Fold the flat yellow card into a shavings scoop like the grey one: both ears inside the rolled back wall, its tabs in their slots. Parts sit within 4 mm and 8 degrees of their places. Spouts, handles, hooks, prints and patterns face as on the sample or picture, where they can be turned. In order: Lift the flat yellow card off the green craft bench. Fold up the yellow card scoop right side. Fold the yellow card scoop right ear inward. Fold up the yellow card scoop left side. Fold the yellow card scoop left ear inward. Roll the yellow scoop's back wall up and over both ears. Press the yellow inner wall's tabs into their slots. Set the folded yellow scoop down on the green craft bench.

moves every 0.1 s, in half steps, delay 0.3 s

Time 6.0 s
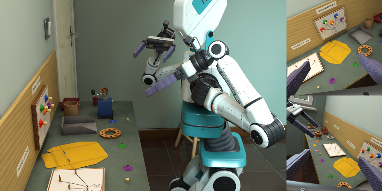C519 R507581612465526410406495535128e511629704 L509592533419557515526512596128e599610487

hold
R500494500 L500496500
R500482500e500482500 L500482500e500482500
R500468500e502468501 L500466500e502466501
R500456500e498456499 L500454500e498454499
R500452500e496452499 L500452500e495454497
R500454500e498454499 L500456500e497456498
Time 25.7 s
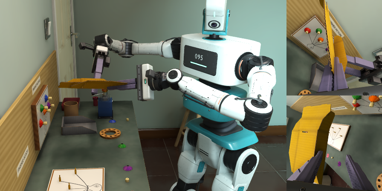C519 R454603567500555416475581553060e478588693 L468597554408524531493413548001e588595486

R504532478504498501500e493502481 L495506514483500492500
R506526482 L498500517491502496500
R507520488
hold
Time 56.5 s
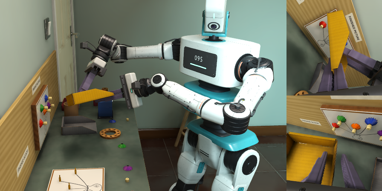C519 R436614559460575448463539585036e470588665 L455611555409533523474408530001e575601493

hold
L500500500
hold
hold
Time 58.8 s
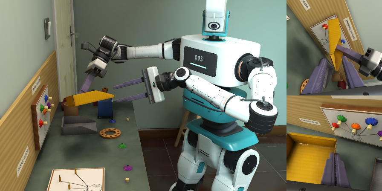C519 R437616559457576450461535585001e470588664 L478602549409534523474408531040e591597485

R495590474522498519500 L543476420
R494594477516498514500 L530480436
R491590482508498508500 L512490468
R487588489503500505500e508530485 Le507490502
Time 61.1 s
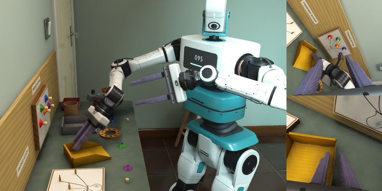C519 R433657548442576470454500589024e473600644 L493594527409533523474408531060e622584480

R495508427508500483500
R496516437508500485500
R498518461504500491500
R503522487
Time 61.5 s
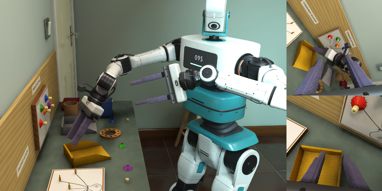C519 R432650537453585476454500589054e478594625 L493594527409533523474408531060e622584480

R503526503
R505528505
R508536506502500499500
R508540506
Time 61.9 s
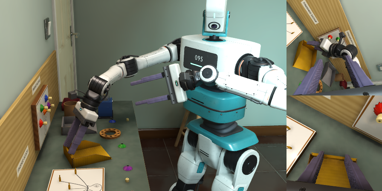C519 R432654530459589478454500589054e483594617 L493594527409533523474408531060e622584480

R508540508
hold
hold
R508540506
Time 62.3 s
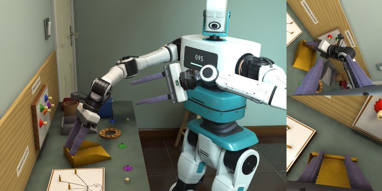C519 R432654531456587477454500589054e482595619 L494594528408533523475408531060e622584480

hold
hold
hold
hold
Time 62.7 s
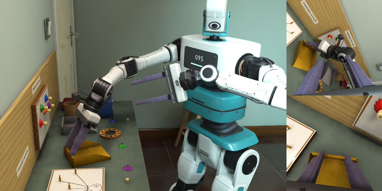C519 R432654531455586476454500589054e482595619 L494594528408533523475408531060e622584481

hold
R501514504
R496490499506500492540
R502476499507500496540
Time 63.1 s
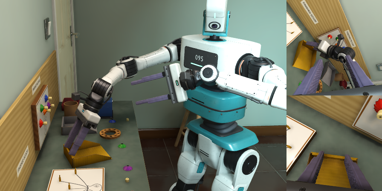C519 R432654531455586476454500589054e482595619 L494594528408533523475408531060e622584481

R517468502507498502540
R528478505510498506540
R531490506512500505540
R528500505510500506540
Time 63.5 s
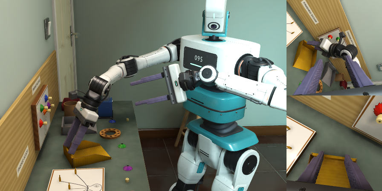C519 R433651531458588480453498588055e482592617 L493594527409533523474408531060e622585480

R524502506507500504534
R514504507
R505502503502500501500
hold
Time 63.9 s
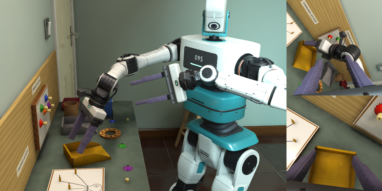C519 R439649531454588485453490588098e483591616 L493594527409533523474408531060e622584480

hold
hold
hold
R501518502502500499500
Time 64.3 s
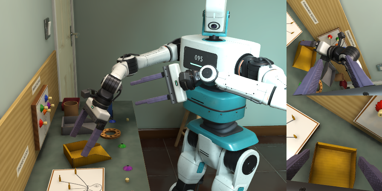C519 R441649532453587487453488587128e483591615 L493594527409533523474408531060e622584480

R502532506504500501500
R499526511
R495508514
R496504509496500499500
R499508504489500499500
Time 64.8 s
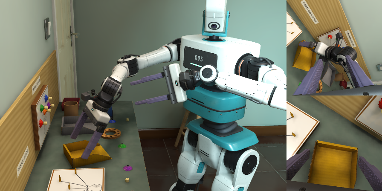C519 R441653533453588489453486587128e484592615 L493594527409533523474408531060e622584480

R499514502481500499500
R498516501475500500500
R500510500484500500500
hold
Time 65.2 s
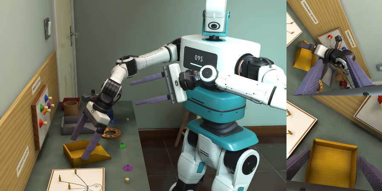C519 R440655535453587484453491588128e480595622 L493594527409533523474408531060e622584481

hold
R498500501500500500497
hold
hold
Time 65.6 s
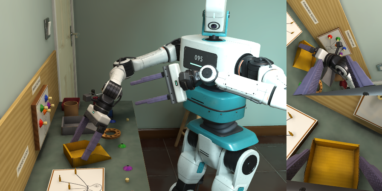C519 R440657535453585475453500588128e478598626 L493594527409533523474408531060e622584481

hold
R500500500500500500497
hold
R500500500500500500497
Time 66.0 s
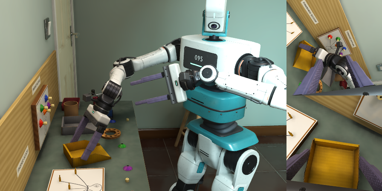C519 R440657535453585475453500588126e478598626 L493594527409533523474408531060e622584480

hold
R500500500500500500497
hold
hold
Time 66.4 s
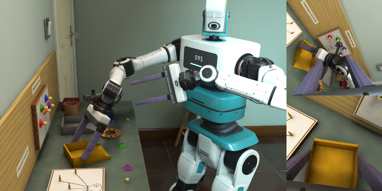C519 R440657535453585475453500588122e478598626 L493594527409533523474408531060e622584480

hold
R500500500500500500506
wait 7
R507488504499500502500
R517464510497500505500
R527444517494500510500
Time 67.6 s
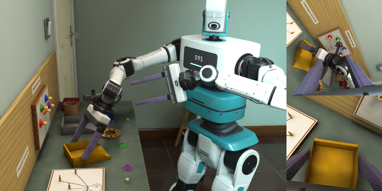C519 R440657535453585475453500588128e478598626 L493594527409533523474408531060e622584480

R538436525492500515500
R546440533490500517500
R550444540491500519500
R554448546489500522500
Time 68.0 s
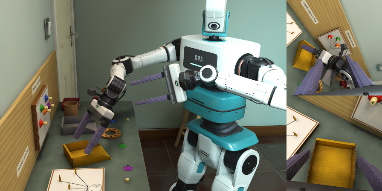C519 R443649537449582473453500588128e476596630 L493594527409533523474408531060e622584480

R557450549490500523500
R543464538493500519500
R519484518
hold
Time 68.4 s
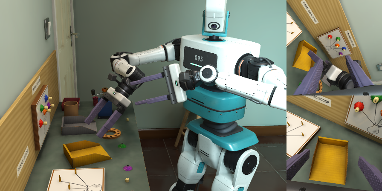C519 R454637546438571466453501588128e473594640 L493594527409533523474408531060e622584481

hold
hold
hold
hold
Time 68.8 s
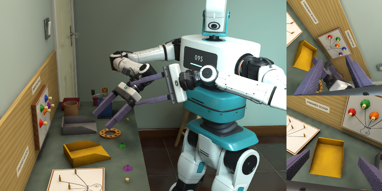C519 R460632551432564464453500588128e472593642 L493594527409533523474408531060e622584481

hold
hold
hold
hold
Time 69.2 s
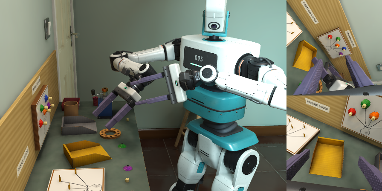C519 R460632551433564464453500588128e472593642 L493594527409533523474408531060e622584481

hold
hold
hold
hold
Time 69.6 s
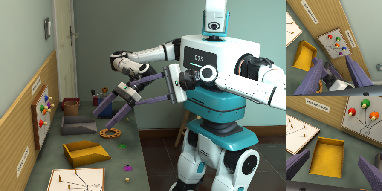C519 R460632551433565464453500588128e472593642 L493594527409533523474408531060e622584480

done
